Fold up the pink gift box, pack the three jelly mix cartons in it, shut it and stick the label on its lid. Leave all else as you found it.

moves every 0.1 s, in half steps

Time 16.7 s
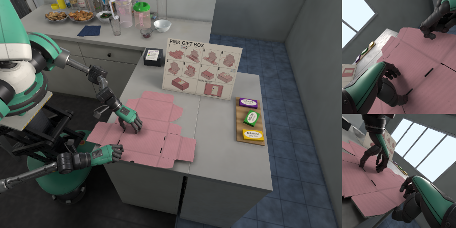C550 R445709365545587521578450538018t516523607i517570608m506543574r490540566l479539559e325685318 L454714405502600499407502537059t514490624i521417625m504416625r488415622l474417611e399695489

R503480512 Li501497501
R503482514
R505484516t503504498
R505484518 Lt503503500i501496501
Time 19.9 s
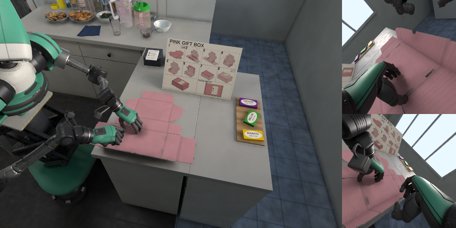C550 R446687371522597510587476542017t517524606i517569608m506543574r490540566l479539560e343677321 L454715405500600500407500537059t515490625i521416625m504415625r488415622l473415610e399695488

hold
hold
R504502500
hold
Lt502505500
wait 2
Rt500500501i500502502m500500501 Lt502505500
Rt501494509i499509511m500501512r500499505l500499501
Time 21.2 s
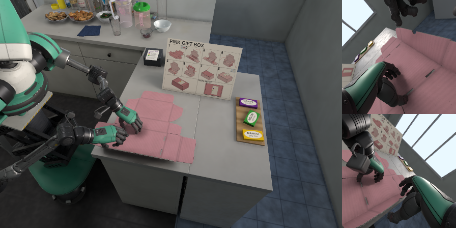C550 R446688371522597510587475542078t517496624i519600625m504578623r487564617l478548598e343677321 L454715405500600500407501537060t515490624i521416625m504415625r488415622l473415610e399695488

Rt498493499i502505499m500524502r500541505l494552507
Rt499497499i501503499m500509499r501515499l499527495 Ll500498499
Ri501503499r500508499l501509496 Ll499497499
Rl500505497
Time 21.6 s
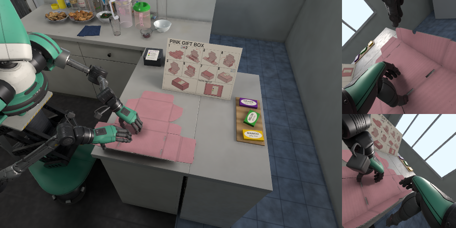C550 R446688371522597510587475542096t515488623i521605624m504605625r487604622l472600605e343677321 L454715405500600500407501537060t515491624i521416625m504416625r488415622l473416611e399695488

hold
hold
hold
R512504533504506504500t500510501i500491501m500494500r500495500l500494503 L498492504
R525506566511514507500t500516501i500485501m500489500r500490500l500490505 L501470514500502498500t501500500i500504500m500503500r500503500
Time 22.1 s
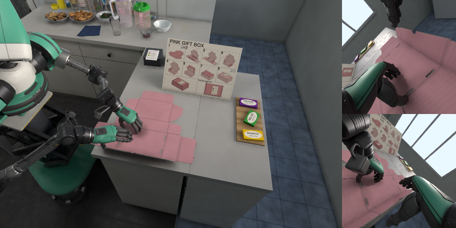C550 R447688373522597511588476540096t515490623i521603625m504605625r487605622l472600605e345677322 L454714405500600500407500537063t516494624i521416625m504416625r488415622l473416611e399695488

R530506582513518509500t500516501i500486501m500487500r500489500l500489505 L515464539498508496500t499489500i500509500m500508500r500508500l500502499
R528506584513520509500t499513500i500488500m500487500r500489500l500492502 L523476566498514496500t499487500i500513500m500512500r500512500l500505499e501494562
R528506584513520507500t499507500i500495500m500489500r500489500 L526488584498516496500t499488500i500511500m500512500r500512500e494498581
R528508582513518507500i500496500m500495500r500491500l500498500 L529494590498518496500t499490500i500504500m500505500r500505500l499502498e488500583
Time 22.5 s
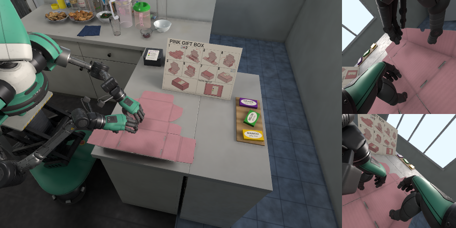C550 R453689391517597518595479525064t515508624i521586625m504588625r487591622l473586610e357679331 L458709418503600499411503545040t515483624i521428625m504427625r488426622l473422611e399693500

R528514580511518507500t500503500i500499500m500500501r500495500 L531498592496518498500t500497500i500503500m500503500r500504500l499505499e484500579
R528518578511518507500t501506500i500497500m500500501r500498500 L533498594496518498500t500497500l499502499
R526518578513518507500t501500500i500499500m500497500l499505499 L533496594498520496500t500497499l500505500
R526520578513518507500t500498500i500499500l499503499e538504555 L531496592498520496500t501484497i500507499m500505499l500503500
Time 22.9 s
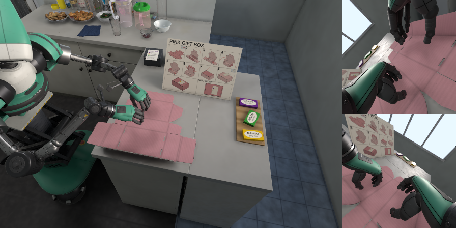C550 R459693409514596524598483510058t515512624i521584625m504586626r487586622l473584611e367682343 L465708438505600496418507557032t515477624i521431625m504430625r488430622l472425609e395693516

R526520578513518507500 L531496592498518498500t500499500i500499500m500501500
R526520578513518507500l500499500 L531498594498518498500t501493498i500504499m500502499
R528522578513518507500l500503499 L533498594498518496500t499507502i500497501m500498501
R526524576510518505500 L533498594496518496500
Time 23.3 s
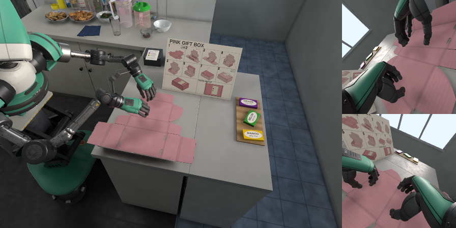C550 R465697426512594531599489495060t515509624i521584625m504584625r487585622l473582611e375682357 L472707458507599493427510568022t516470623i521434624m504433625r488430622l472428609e391690528

R521530567508516505500 L531496594496518496500
R518542551508512503500 L531500590498518498500t500502500m500499500
R510562529506508502500 L526516574500516498500
R503572510e490524507 L518532553500512498500
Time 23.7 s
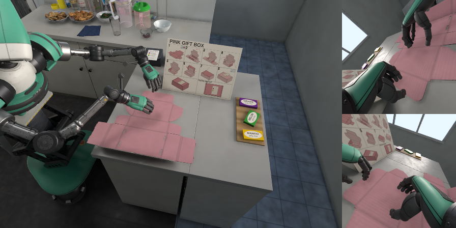C550 R469706438512593536599493486060t515509624i521584625m504584625r487585622l474584611e377685367 L479708476508599490437513576030t515476624i521431625m504431626r488430622l472428609e388688533

R500548500 L510526529
R500516498
hold
hold
